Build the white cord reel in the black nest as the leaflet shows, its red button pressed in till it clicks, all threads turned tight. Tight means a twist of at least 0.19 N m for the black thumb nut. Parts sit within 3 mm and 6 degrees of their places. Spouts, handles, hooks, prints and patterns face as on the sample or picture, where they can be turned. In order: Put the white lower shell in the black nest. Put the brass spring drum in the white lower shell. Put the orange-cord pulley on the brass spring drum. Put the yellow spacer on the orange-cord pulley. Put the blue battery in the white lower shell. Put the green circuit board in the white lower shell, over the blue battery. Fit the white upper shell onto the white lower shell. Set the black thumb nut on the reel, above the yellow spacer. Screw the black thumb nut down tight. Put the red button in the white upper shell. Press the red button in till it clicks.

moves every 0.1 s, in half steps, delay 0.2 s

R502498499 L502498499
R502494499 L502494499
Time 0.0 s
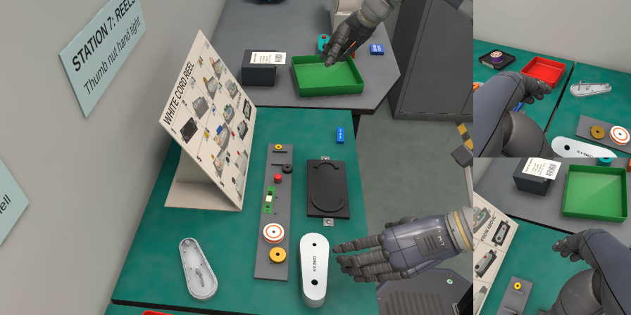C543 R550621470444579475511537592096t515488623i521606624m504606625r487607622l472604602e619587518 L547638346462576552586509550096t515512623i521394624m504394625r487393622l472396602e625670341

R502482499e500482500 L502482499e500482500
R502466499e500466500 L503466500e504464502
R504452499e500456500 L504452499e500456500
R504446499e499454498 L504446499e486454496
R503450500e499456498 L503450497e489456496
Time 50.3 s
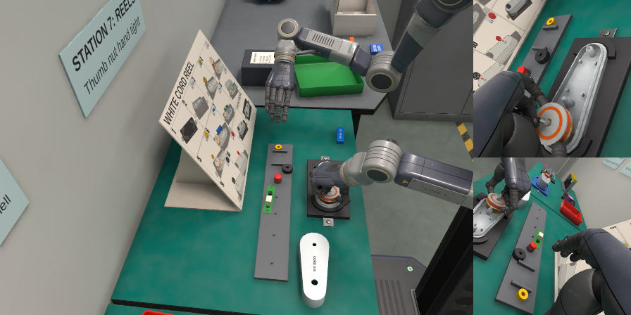C543 R525666476493594467480466408096t515488623i521606624m504606625r487607622l472604602e597645490 L548688413500600500570500428030t516484610i516423611m506456566r490459559l479460554e633647359

hold
L502498499
L502494499t501500500i500501500
L502492499t500502503i500498503
L502492499t500502504i500497505
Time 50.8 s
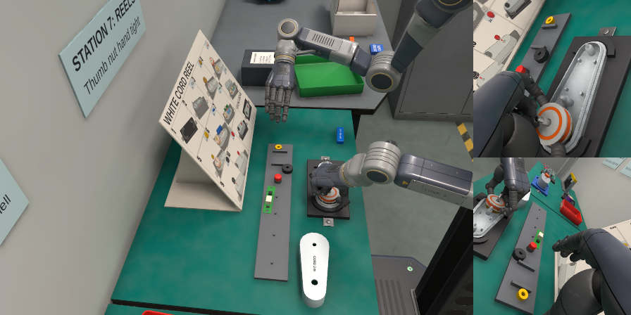C543 R525666476493594467480466408096t515488623i521606624m504606625r487607622l472604602e597645490 L548688413500600500570500428030t515484610i516423611m506456566r490459559l479460554e633647359

L502494499t500503506i500496507
L502496499t501503504i500496505m500500503r500500502l500500502
Lt500503502i500496502m500501505l500501504
Lt500503501m500500506
Lt500503501m500500505r500500502
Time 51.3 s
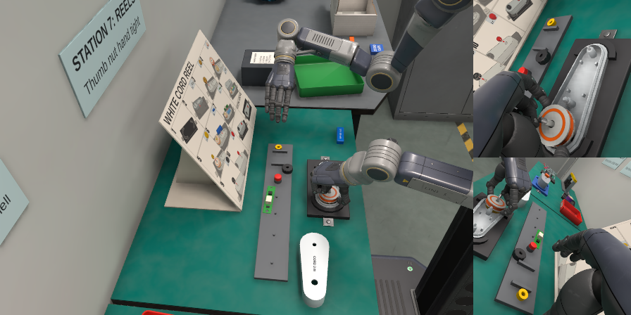C543 R525666476493594467480466408096t515488623i521606624m504606625r487607622l472604602e597645490 L548687413500600500570500428036t515488616i515418618m506456567r490459560l479460554e633647359

Lt500502501i500499500l500500502
Lm500500502r500500502
Ri499500500m500493500r500499500 Lr499500502
Ri497500500m500467494r500480501l501492504 Ll501500501
Ri495500500m501445473r501448487l503463506 Lr500500502
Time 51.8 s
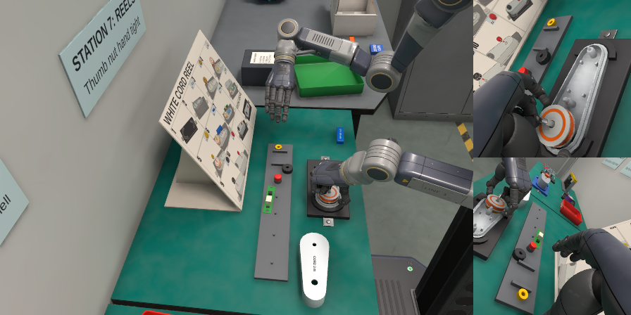C543 R525666476493594467480466408096t515488623i521606624m504606625r487607622l472604602e597645490 L548687413500600500570500428041t515491617i515415618m506456574r490459563l478461559e633647359

Ri495500500m502450457r502438457l507439486
Rm502473461r502459447l506447460 Lr500501501
Rl504474456
Rm501497492r501499488l500497474
Rm500500495r500500498l500500492
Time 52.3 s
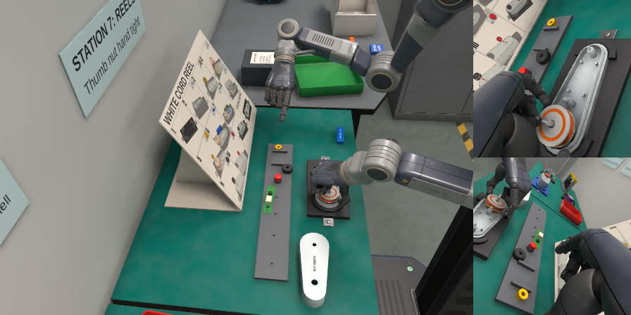C543 R525666476493594467480466408072t515488623i515605624m506544581r489540575l479539579e597645490 L548687413500600500570500428041t515491617i515415618m506456574r490460566l479461560e633647359

Rm500500496r500500498l501500498
Rr500500496l501500496
Rr500500498l500501497
Rt500505502i500489502r500500498 L502498499
R502500499500502500500t500512501i500483498l500500499 L502494499
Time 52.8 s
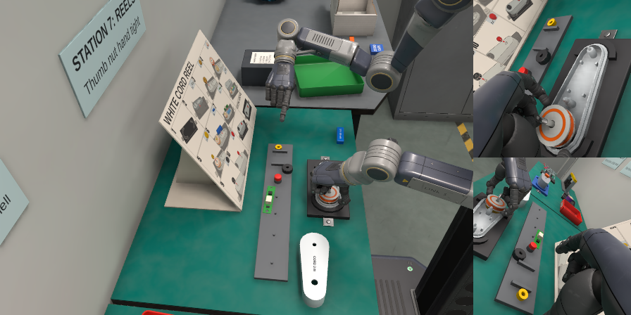C543 R525666476493594467480466408072t515488623i515605624m506543574r490540567l479539561e597645490 L548687413500600500570500428041t515491617i515415618m506456574r490460566l479461560e633647359

R500500497502506499500i500485496 L502488499
R501500494503510497500t500511499i500488487 L502478499
R502500493503512497500t500510494i501488485 L500468497
R501502494503518497500t500512487i501489488 L495458491500506500500
R499502493505522496500t500511484i501490495 L488452482500512500500
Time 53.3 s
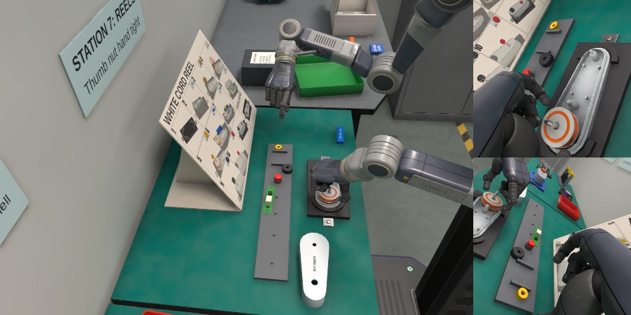C543 R525666476493595468475468409046t515502624i515583616m506543574r490540566l479539560e598645489 L548683413500600500570500428041t515491617i515415618m506456574r490460566l479461560e632647359

R498502491503522495500t501511488i501492499 L473452470500518500500
R500504490503522495500t501511494 L463458461500526500500
R500504490506524495500t500503499i500497499 L451466450500534500500
R498504491506524495500t500498499i500499500 L444474445503538500500
R498504491505524496500t500502499 L445480442508538501500
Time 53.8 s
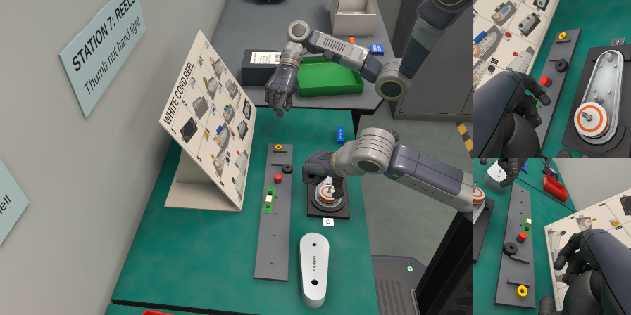C543 R524668474491596474455472415020t516521607i517569608m506543574r490540566l479539560e603648484 L541671406500600500556500417041t515491617i515415618m506456574r490460566l479461560e622650360

R500504490503524495500 L446484441514538504500
R501502492503524495500 L449488444519536505500
R499502493505524496500t500503499i500497499 L451490447524532504500
R499504493506524495500t501509497i502490496m500500497r500501498l500501498 L454492450525530505500
R498504491506522495500t501501500i500501500m500501500r500501500l501500500 L460496455525528505500
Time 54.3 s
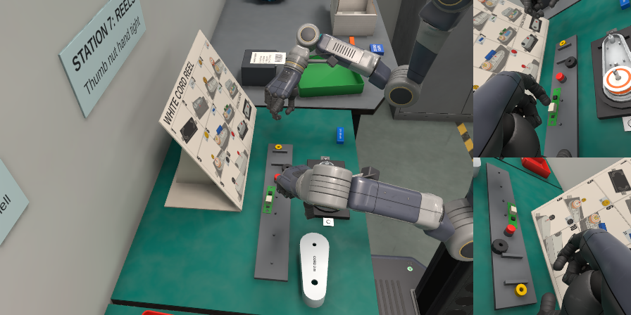C543 R523669472490597480436478427018t516523606i517568608m506543574r490540566l479539560e608650478 L525666391499599513524513404041t515491617i515415618m506456574r490460566l479461560e600652358

R498504491505522496500m500500501r500500501l500500501 L467496463521524504500
R498504491505524496500t500497502 L473496470515518503500
R499504493503524495500 L485498481510512502500
R499504493503522495500 L494498489507506502500
R499502493506524495500
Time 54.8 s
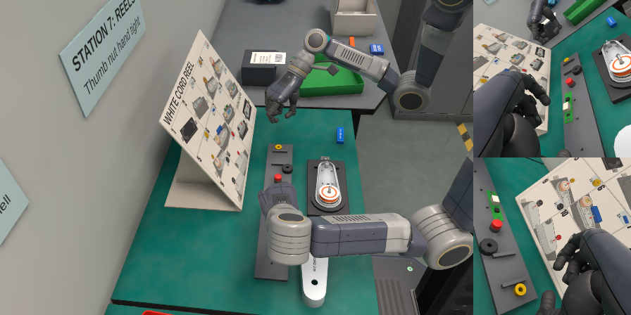C543 R522670471491599486421484440016t517525606i517568607m506543574r490540566l478539560e613651473 L516665382500595532503532405041t515491617i515415618m506456574r490460566l479461560e584648353

R499504493506524495500
R499504493505524496500
R499504493505524496500
R498502494505522496500
R498504494503522495500
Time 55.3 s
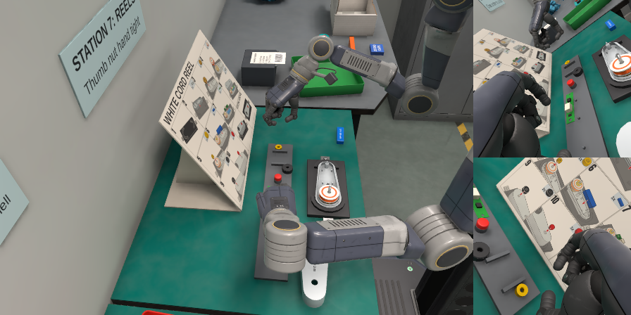C543 R521672469494600493408491461016t517525606i517569607m506543574r490540566l478539560e616652469 L515665381500594535500535406041t515491617i515415618m506456574r490460566l479461560e582647352

R499504493505524493500
R498504491506524495500
R498508494505522496500
R501514494505518496500
R501522494503514497500
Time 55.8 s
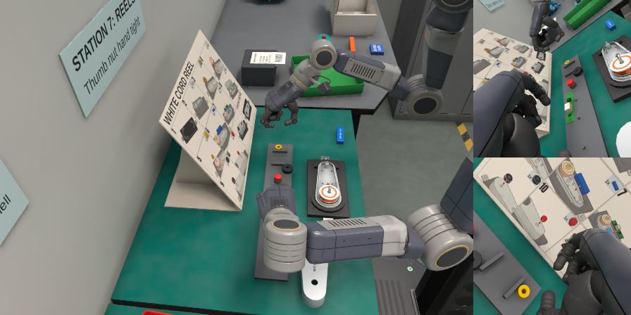C543 R520673467498600498402498482016t517525606i517569607m506543574r490540566l478539560e618652468 L515665381500594535500535406041t515491617i515415618m506456574r490460566l479461560e582647352

R500530497502512499500
R502536499
R502540499502502499500
R501536502
R503528500
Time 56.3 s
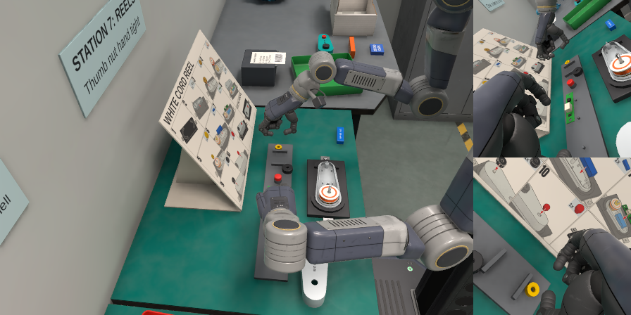C543 R520681466500600500400500493016t517525606i517569607m506543574r490540566l478539560e620652467 L515665381500594535500535406041t515491617i515415618m506456574r490460566l479461560e582647352

R503518500
R503510500
R501504502
hold
hold
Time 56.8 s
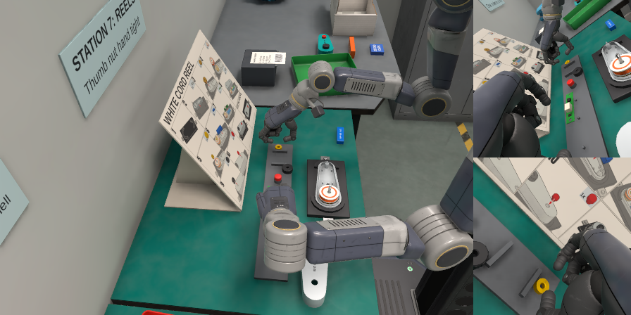C543 R520687466500600501400500493016t517525606i517569607m506543574r490540566l478539560e621652466 L515665381500594535500535406041t515491617i515415618m506456574r490460566l479461560e582647352

hold
hold
hold
L503500503
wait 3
R503506500
R503512500
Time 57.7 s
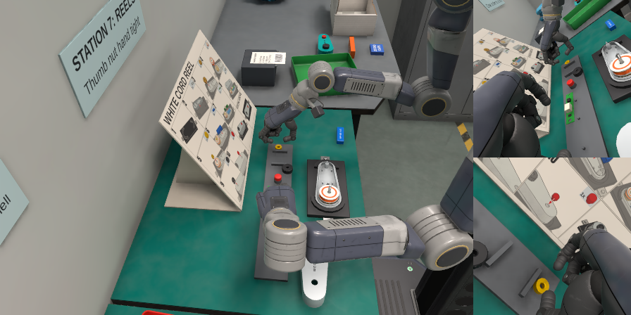C543 R520687466500600501400500493016t517525606i517569607m506543574r490540566l478539560e621652466 L515665381500594535500535406041t515491617i515415618m506456574r490460566l479461560e582647352

R503520503
R503524503498502501500
R503524500
R503518500
R503512500
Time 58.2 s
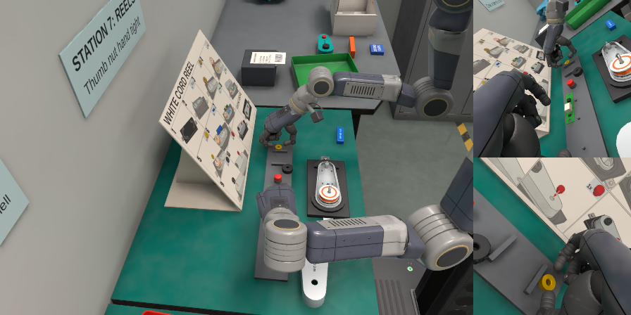C543 R520692467500600500400500493016t517525606i517569607m506543574r490540566l478539560e622652465 L515665381500594535500535406041t515491617i515415618m506456574r490460566l479461560e582647352

hold
hold
R502500499t500504500i500496500
Rt500505500i500495500
hold
Ri500495500
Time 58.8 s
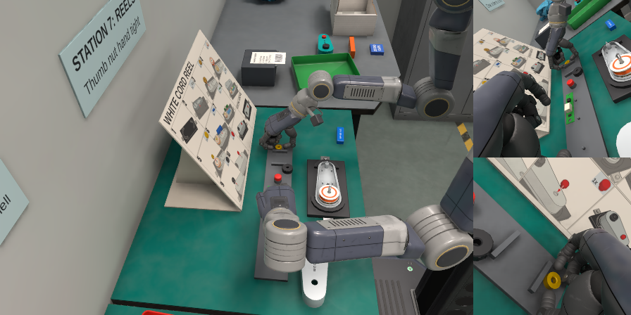C543 R520694467500600500400500494015t517526606i517568607m506543574r490540566l478539560e623652465 L515665381500594535500535406041t515491617i515415618m506456574r490460566l479461560e582647352

Ri500495500
Rt500501500
Rt500499500i500499500
Rt500501499i500498499m500500498r500501498l501500498
Rm500500497r500500497l501500497
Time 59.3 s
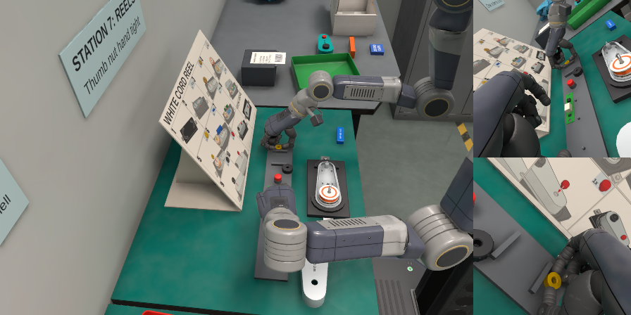C543 R520694467500600500400500494008t517530607i518562608m506543574r490540566l478539560e623652465 L515665381500594535500535406041t515491617i515415618m506456574r490460566l479461560e582647352

Rt501504499i501497499m500500497r500500497
Rm500500497r500500497l500500497
Rm500500497r500500497
Ri500497499m500500497l500500498
Rm500500497r500501498l500501498
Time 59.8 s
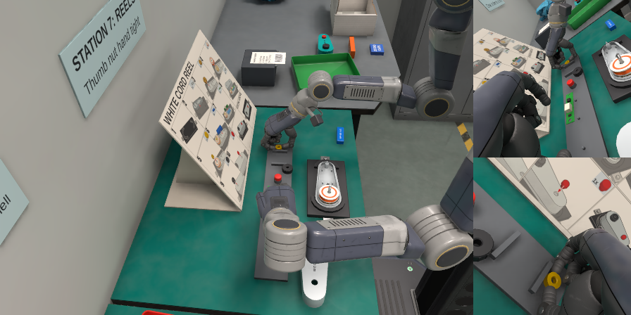C543 R520694467500600500400500494007t518531606i518562608m506543570r490540562l479539556e623652465 L515665381500594535500535406041t515491617i515415618m506456574r490460566l479461560e582647352

R503498500i500496499m500501498
R501494502
R501488502
R501480502
R503466500
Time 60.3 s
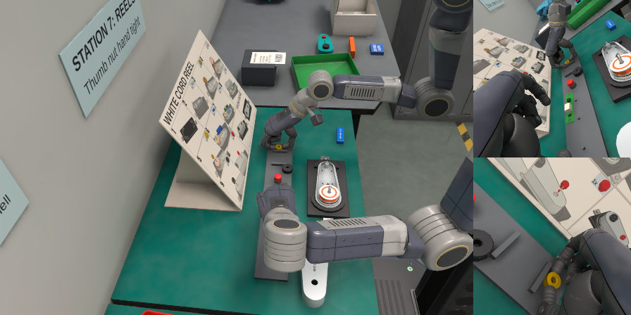C543 R520693467500600500400500494007t518531606i518561608m506544567r490541560l478540554e623652465 L515665381500594535500535406041t515491617i515415618m506456574r490460566l479461560e582647352

R503456497
R507448489
R514446479
R522450461
R531460443
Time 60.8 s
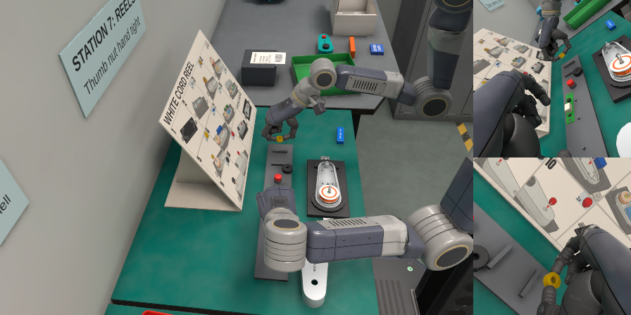C543 R521683465500600500400500494007t518531607i518561608m506544567r490541560l478540554e622652465 L515665381500594535500535406041t515491617i515415618m506456574r490460566l479461560e582647352

R541470427
R547480415
R549488408
R551492407
R552496409
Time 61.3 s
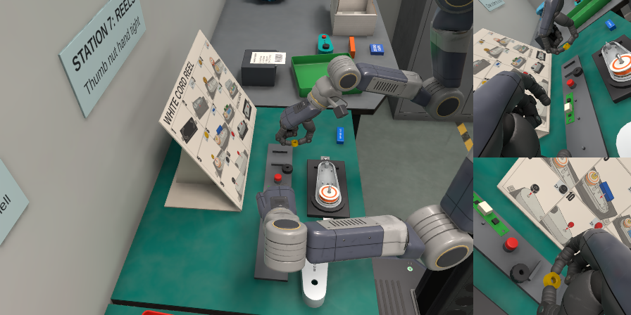C543 R531674447500600500400500494007t518531607i518561608m506544567r490541560l478540554e627651464 L515665381500594535500535406041t515491617i515415618m506456574r490460566l479461560e582647352

R550500410
R547506415e498500507
R542508425e491502508
R533510442
R524510457
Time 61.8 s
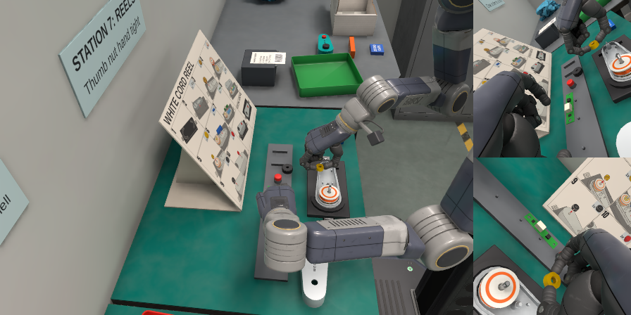C543 R543674424500600500400500493007t518531607i518561608m506544567r490541560l478540554e631651465 L515665381500594535500535406041t515491617i515415618m506456574r490460566l479461560e582647352

R517508476499498498500
R508508491
R503504497500500500500
hold
hold
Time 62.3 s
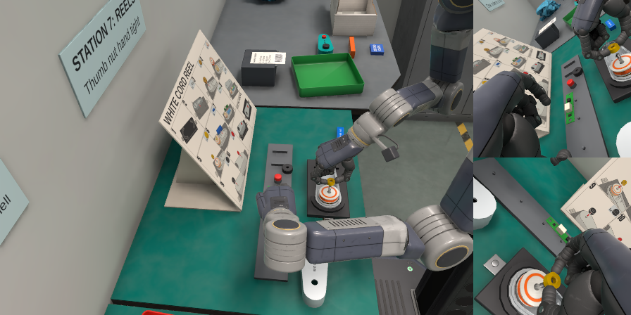C543 R548677414500600500400500493007t518531607i518561608m506544567r490541560l478540554e629651467 L515665381500594535500535406041t515491617i515415618m506456574r490460566l479461560e582647352

hold
hold
hold
R503500503
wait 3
Rt499502499i501496498r500501499
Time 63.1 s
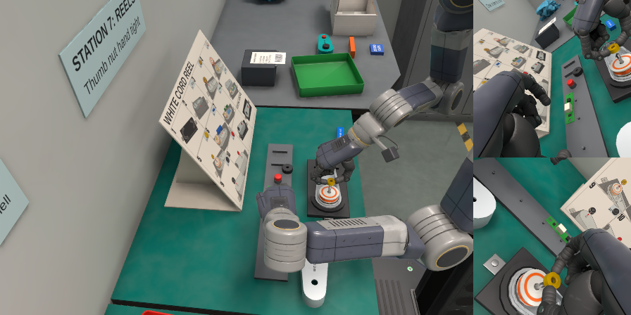C543 R548677414500600500400500493007t518531607i518561608m506544567r490541560l478540554e629651467 L515665381500594535500535406041t515491617i515415618m506456574r490460566l479461560e582647352

R503502500500500503500
R503506500
R504508502501500504500
R504510502501500504500
R503510500
R501512502
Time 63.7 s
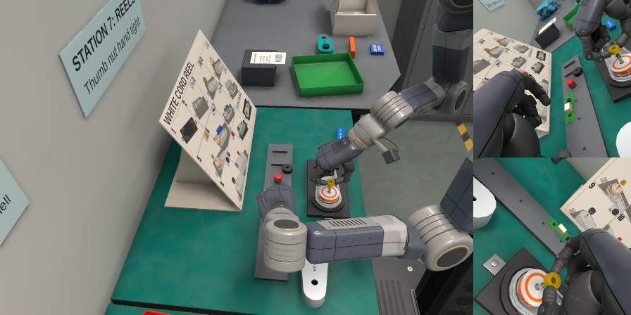C543 R548678414499600500400499493007t517531607i518561608m506544567r490542559l478540554e631651466 L515665381500594535500535406041t515491617i515415618m506456574r490460566l479461560e582647352

R501514502500500503500
R501516502
R503518500500500500500
R504518502
R501514502
